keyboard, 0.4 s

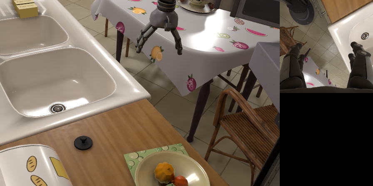R 137 586 1014, 0 100 0, -99 0 -11, 126, tips 18 -74 147, 18 74 147, -18 74 147, -18 -74 147. Camera 1637, 7 62 78, 99 -12 0

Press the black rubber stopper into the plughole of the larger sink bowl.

> a33 s49 x23 thumb 0 15 -1 index 0 -16 -1 middle 0 -16 -1 ring 0 17 -1
